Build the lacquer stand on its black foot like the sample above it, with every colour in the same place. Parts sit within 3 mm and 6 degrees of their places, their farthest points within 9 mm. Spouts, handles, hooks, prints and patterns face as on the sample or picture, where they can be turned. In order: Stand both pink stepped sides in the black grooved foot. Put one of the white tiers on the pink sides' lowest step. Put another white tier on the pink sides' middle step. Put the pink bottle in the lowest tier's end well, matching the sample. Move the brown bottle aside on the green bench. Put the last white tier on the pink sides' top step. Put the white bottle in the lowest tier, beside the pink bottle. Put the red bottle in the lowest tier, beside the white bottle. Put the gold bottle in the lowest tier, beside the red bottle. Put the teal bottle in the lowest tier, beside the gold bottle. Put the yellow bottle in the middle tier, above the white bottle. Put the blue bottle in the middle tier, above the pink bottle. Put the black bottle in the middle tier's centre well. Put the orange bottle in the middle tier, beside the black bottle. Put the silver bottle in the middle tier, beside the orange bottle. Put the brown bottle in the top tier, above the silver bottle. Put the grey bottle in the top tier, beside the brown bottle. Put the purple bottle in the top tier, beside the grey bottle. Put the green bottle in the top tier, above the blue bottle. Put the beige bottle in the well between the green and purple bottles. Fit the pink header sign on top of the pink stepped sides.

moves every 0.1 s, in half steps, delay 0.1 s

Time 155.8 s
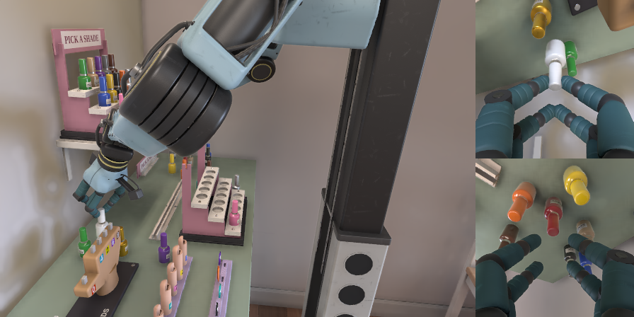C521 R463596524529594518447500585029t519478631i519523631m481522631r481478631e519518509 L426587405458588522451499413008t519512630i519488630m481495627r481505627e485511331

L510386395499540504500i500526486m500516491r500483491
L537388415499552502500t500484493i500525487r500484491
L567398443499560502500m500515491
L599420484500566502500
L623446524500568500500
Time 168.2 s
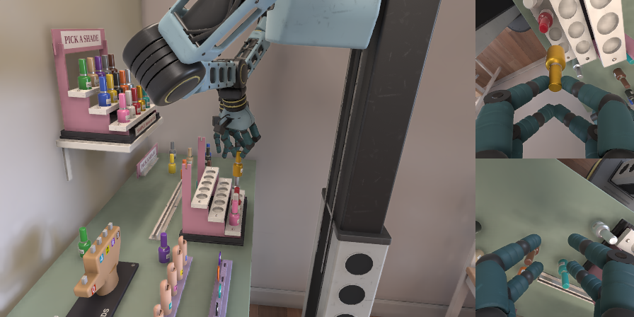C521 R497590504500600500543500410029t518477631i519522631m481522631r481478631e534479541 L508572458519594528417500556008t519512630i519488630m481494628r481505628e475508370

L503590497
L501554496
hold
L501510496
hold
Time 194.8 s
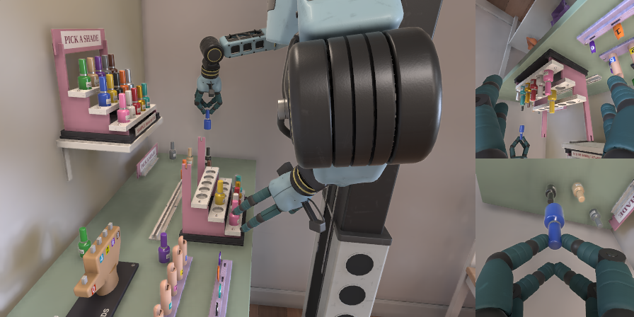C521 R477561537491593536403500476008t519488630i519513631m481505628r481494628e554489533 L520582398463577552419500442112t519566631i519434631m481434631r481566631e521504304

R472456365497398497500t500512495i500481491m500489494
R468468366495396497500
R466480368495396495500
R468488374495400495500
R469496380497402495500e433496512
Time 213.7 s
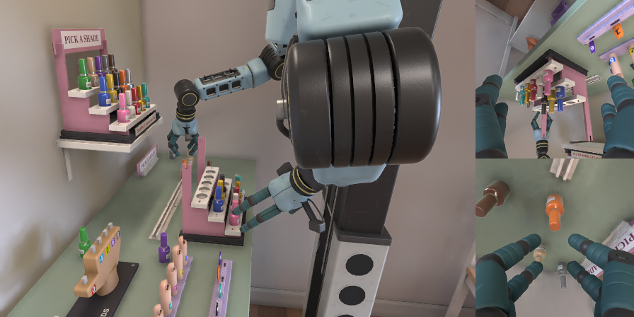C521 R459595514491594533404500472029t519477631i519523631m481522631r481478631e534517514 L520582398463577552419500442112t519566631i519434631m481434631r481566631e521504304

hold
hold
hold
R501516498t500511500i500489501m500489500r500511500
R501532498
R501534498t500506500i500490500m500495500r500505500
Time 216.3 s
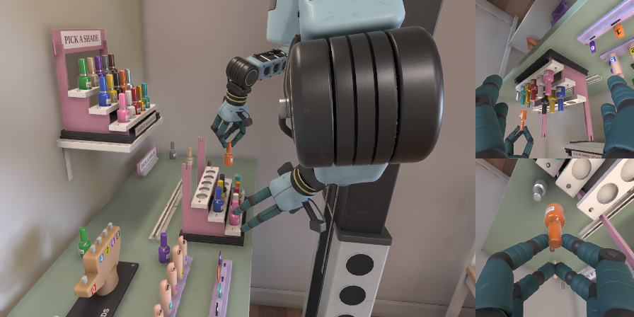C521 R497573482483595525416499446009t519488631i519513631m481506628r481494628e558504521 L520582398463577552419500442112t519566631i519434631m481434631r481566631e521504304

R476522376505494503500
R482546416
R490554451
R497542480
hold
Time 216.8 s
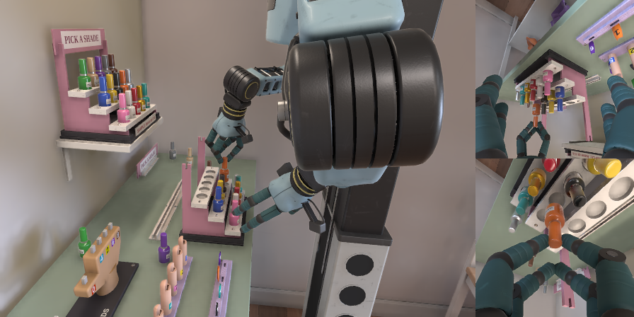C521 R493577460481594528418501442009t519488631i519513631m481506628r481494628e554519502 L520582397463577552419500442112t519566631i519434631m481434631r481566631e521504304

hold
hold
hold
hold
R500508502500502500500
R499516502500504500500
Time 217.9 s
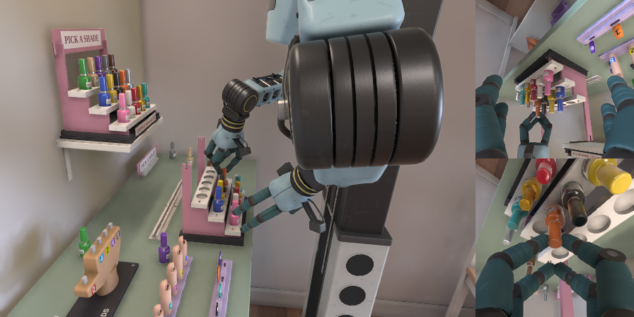C521 R493584459481594528417500444009t519488631i519513631m481506628r481494628e554520500 L520582397463577552419500442112t519566631i519434631m481434631r481566631e521504304

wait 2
Rt500505498i500493497m500497498r500503498
Rt500499500i500499500m500499500r500499500
Rt500498500i500502500m500502500r500498500
Rt500496500i500504500m500504500r500496500
Rt500491500i500509500m500511501r500490501
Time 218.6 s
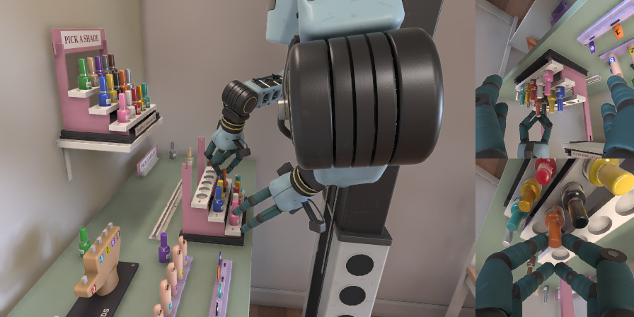C521 R493584459481594528417500444013t519486631i519515631m481507628r481492628e554520500 L520582397463577552419500442112t519566631i519434631m481434631r481566631e521504304

Rm500512502r500489502
Ri500505500m500511502r500490502
Rr500493502
Rm500504501
hold
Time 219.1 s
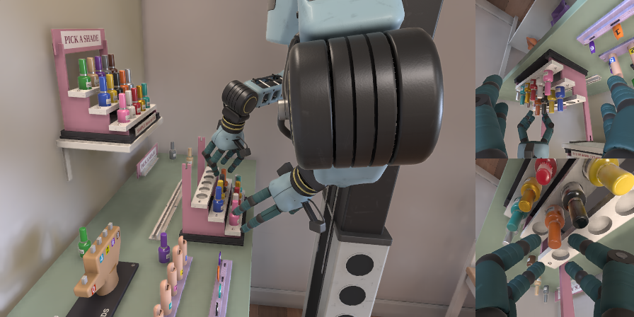C521 R493584459481594528417500444029t519477631i519523631m481521630r481479631e554520500 L520582397463577552419500442112t519566631i519434631m481434631r481566631e521504304

R500490500
R500472500r500499500
R501454506500498500500m500501500
R503442514500492502500
R507454531499480504500
R513484553499462504500
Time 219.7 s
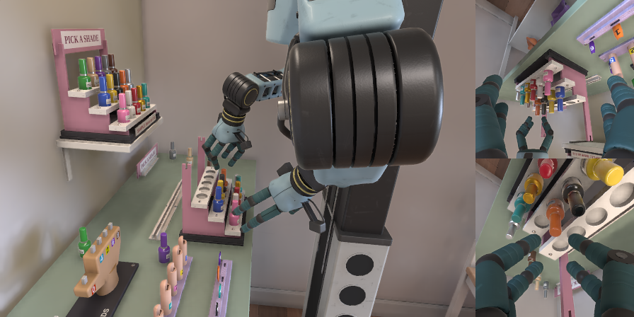C521 R493578460481594528418500443029t519477631i519523631m481522631r481478631e554519502 L520582397463577552419500442112t519566631i519434631m481434631r481566631e521504304

R519516570502442508500
R524538583506424509500
R530548583509412512500
R534552580510406514500
R535554570507410513500
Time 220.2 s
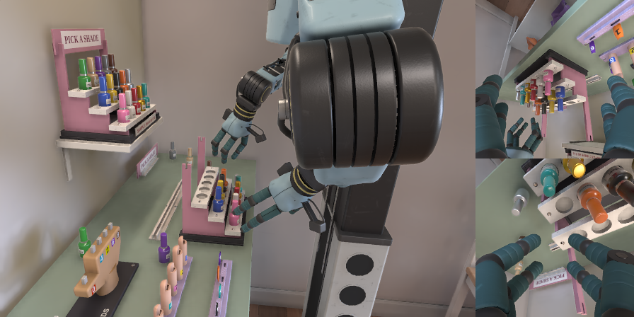C521 R497580473466592519446498416029t519477631i519523631m481523631r481478631e555504522 L520582398463577552419500442112t519566631i519434631m481434631r481566631e521504304

R532554558507422511500
R526556541506442507500
R516558525503464505500
R509548510
R503530503
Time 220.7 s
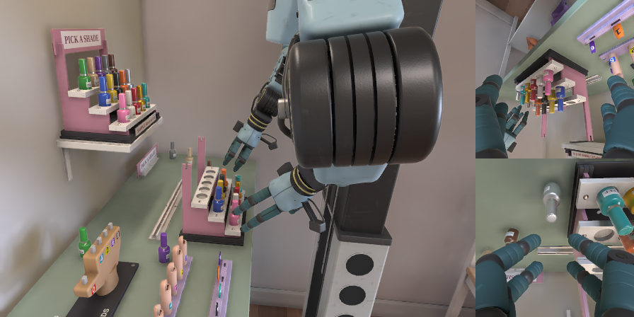C521 R502592484453588503493500400029t519477631i519523631m481523631r481478631e551492533 L520582398463577552419500442112t519566631i519434631m481434631r481566631e521504304

hold
hold
hold
hold
R500518498t500512500i500488500m500489500r500511500
R500534498t500506499i500491498m500492498r500509498
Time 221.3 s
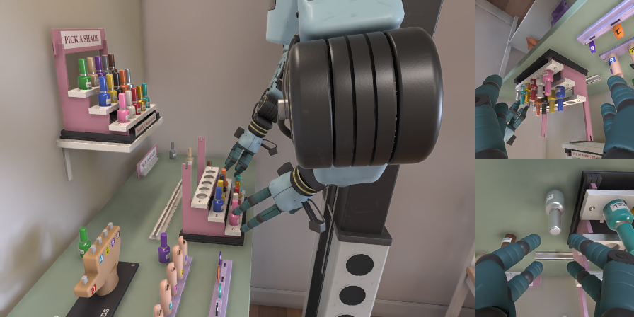C521 R502596484453588502496500400029t519477631i519523631m481523631r481478631e552493532 L520582398463577552419500442112t519566631i519434631m481434631r481566631e521504304

R500536498500500498500t500503500i500496500m500497500r500504500
R500526500t500504500i500495500m500496500r500505500
R500512500t500504501i500497501m500497501r500503501
Rt500504500i500496500r500504500
Rt500504498i500493497m500495498r500506497
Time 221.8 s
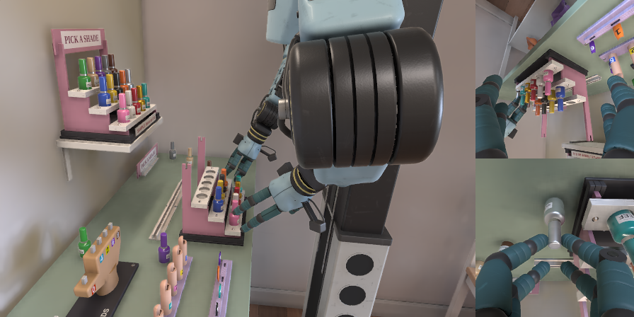C521 R502601484453588502496500400012t519486632i519514632m481514631r481487631e553497529 L520582398463577552419500442112t519566631i519434631m481434631r481566631e521504304

R500498500t500512494i500481491m500484492r500517492
R500478498t500516492i500475486m500478488r500522488
R500452498t500514494i500477489m500485492r500515492
R500412498500502502500t500514494
R497384497500506502500i500478489
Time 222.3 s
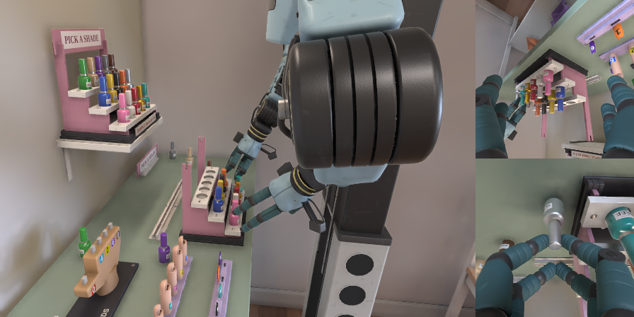C521 R502598484454589502496500400008t519488630i519512631m481507628r481496628e552495531 L520582398463577552419500442112t519566631i519434631m481434631r481566631e521504304

R496384493500516502500r500513493
R491402488500528500500
R484440477500550500500t500513495i500479490m500487494
R479470466500572500500r500512494
R476488452500592500500e547622406
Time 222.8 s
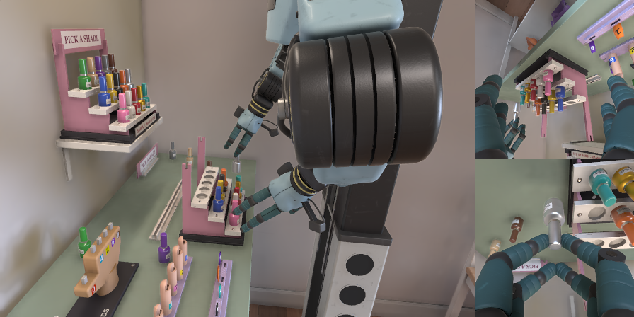C521 R501579482454588508483500402008t519488630i519513631m481507628r481496628e550486536 L520582398463577552419500442112t519566631i519434631m481434631r481566631e521504304

R476492442500604498500m500488494
R477494438500608498500t500512495i500480491r500511495
R477498438500604500500i500481491m500490495
R482510449500582500500t500511495r500510495
R487518464502558500500t500511496i500482492m500491496
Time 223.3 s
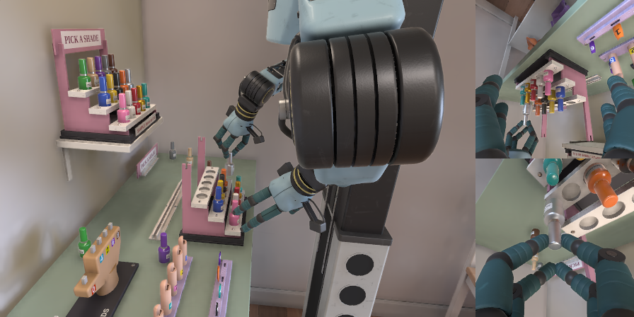C521 R496577473470589535424500435009t519488631i519513631m481506628r481495628e558511513 L520582398463577552419500442112t519566631i519434631m481434631r481566631e521504304

R493516479500532500500t500510496r500509495
hold
R500504498i500483493m500491496r500508496
Rm500492496
hold
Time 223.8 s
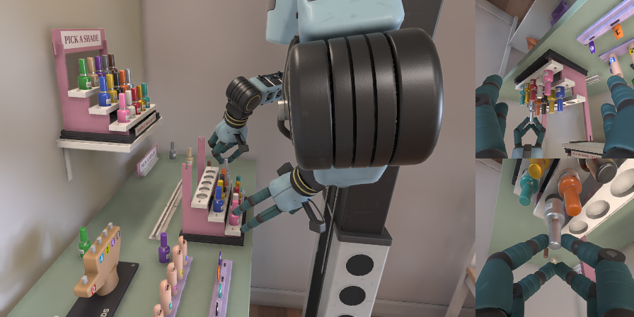C521 R495579468480588542410500457009t519488631i519513631m481507628r481495628e558519500 L520582397463577552419500442112t519566631i519434631m481434631r481566631e521504304

R500500500
R500504500500500500500
R499514502500502500500t500509496i500484492r500507496
R499522502i500484493
R499526502
R500522500t500510496i500483492r500509496
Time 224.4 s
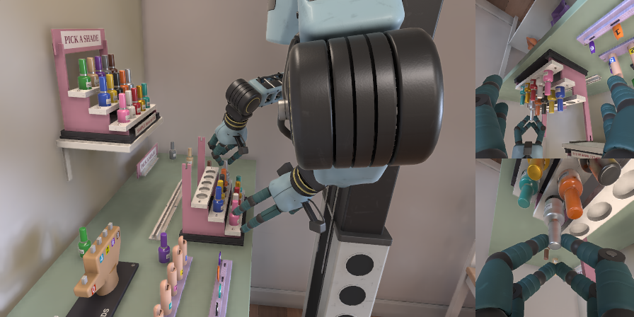C521 R495581468480588542410500457009t519488631i519513631m481507628r481495628e557519500 L520582397463577552419500442112t519566631i519434631m481434631r481566631e521504304

R500514500t500511495i500481491m500490495r500510495
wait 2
Rr500511495
Rt500512495i500480490m500489494r500511494
Rt500509497i500485493m500491496r500508496
Rt500503499i500495498m500497499r500503499
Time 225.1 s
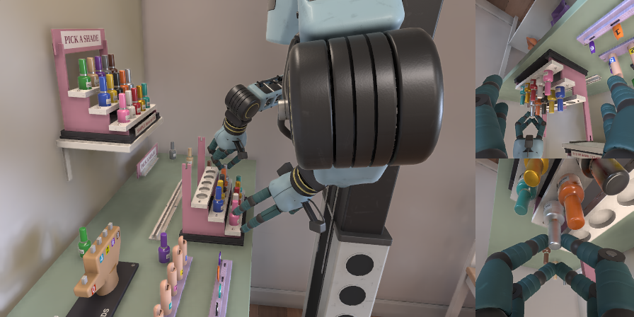C521 R495584468480588542410500457009t519488630i519513631m481507628r481495628e557519499 L520582397463577552419500442112t519566631i519434631m481434631r481566631e521504304

Rt500499500i500501500m500501500r500499500
Rt500497500i500503500m500503500r500497500
Rt500495500i500505500m500505500r500495500
Rt500490500i500509500m500511501r500488501
Rt500493500i500507500m500511502r500487502
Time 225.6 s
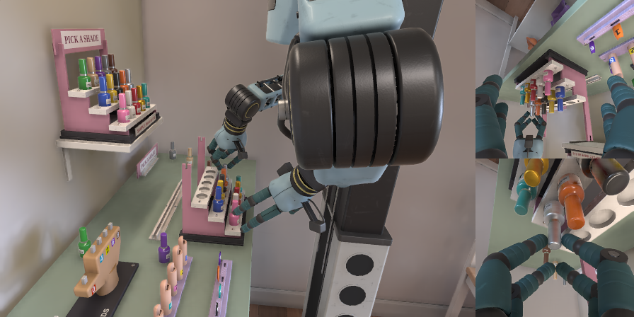C521 R495584468480588542410500457015t519484631i519516631m481510629r481492628e557519499 L520582397463577552419500442112t519566631i519434631m481434631r481566631e521504304

Rm500509502r500489502
hold
Rm500503501
R500498502
R500482502r500499500
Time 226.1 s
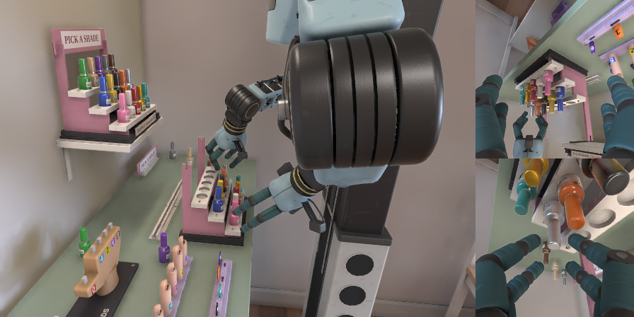C521 R495584468480588542410500457029t519477631i519523631m481521631r481479631e557519499 L520582398463577552419500442112t519566631i519434631m481434631r481566631e521504304

R503466505m500501500
R509456522501494504500
R517460545502488508500
R518482582507478513500
R512508608512470516500
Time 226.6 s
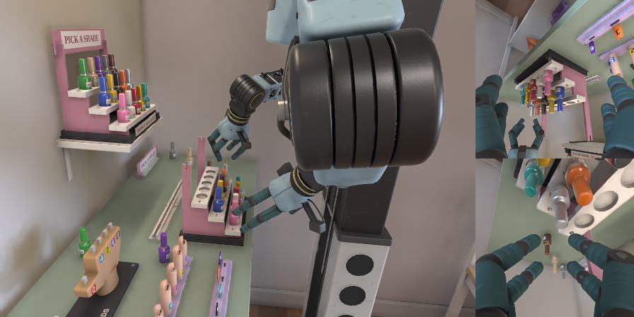C521 R496578473476588542411498454029t519477631i519523631m481522631r481478631e559516504 L520582397463577552419500442112t519566631i519434631m481434631r481566631e521504304

R487530618520464516500
R458542617526462514500
R437546614528462514500e460468555
R427544614528466514500e457476545
R432542609521472511500
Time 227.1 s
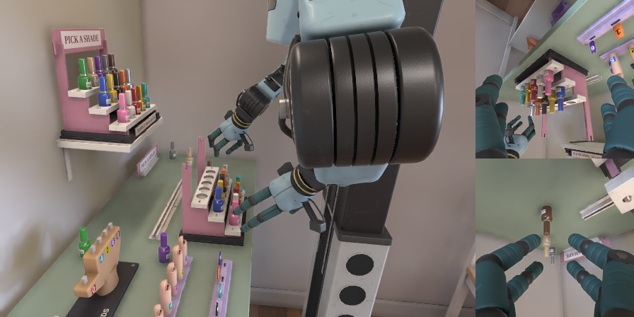C521 R490584496457578546425498433029t519477631i519523631m481522631r481478631e558505520 L520582398463577552419500442112t519566631i519434631m481434631r481566631e521504304

R442542600515478511500
R460544571508484506500
R478546544
R490534519502496501500
R497520505
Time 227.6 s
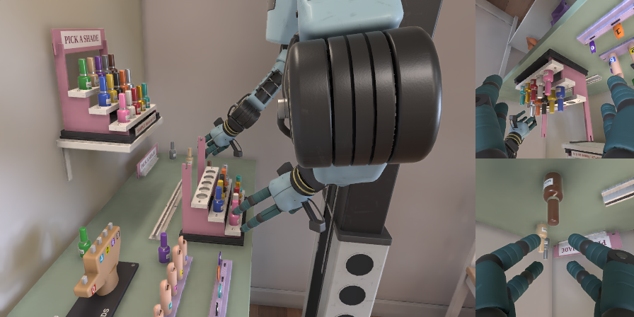C521 R480593512447571546435500424029t519477631i519523631m481522631r481478631e552503525 L520582398463577552419500442112t519566631i519434631m481434631r481566631e521504304

hold
hold
hold
hold
R500516500500492500500t500511500i500488500m500489500r500511500
R502532500500486500500
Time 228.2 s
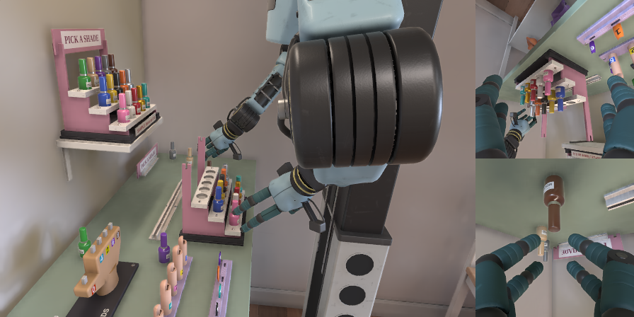C521 R480595512446571546435500424029t519478631i519522631m481522631r481478631e552504524 L520582398463577552419500442112t519566631i519434631m481434631r481566631e521504304

R502534500500486500500t500503500i500497499m500497499r500502500
R502526500t500506498i500489496m500488496r500511497
Rt500513494i500479490m500479490r500521490
Rt500521490i500470483m500470483r500530483
Rt500521489i500469481m500475484r500525484
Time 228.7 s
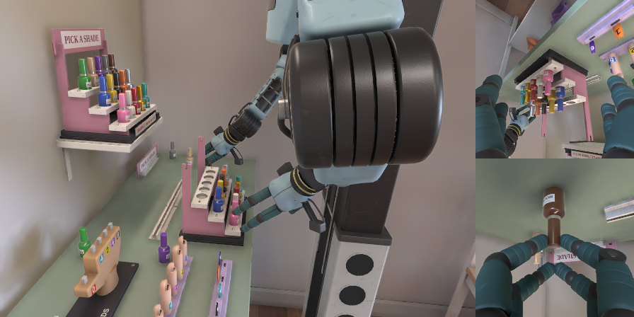C521 R480600512443571542440500420009t518487630i519512630m481505628r481494628e551506523 L520582398463577552419500442112t519566631i519434631m481434631r481566631e521504304

R500498500t500520491i500470483m500477486r500523486
R500478500t500519491i500471483m500479486r500522486
R501454498t500518491i500472484m500479487r500521487
R505428488500502498500t500518492m500480488r500520488
R514414472497504497500t500517492i500473485m500481488
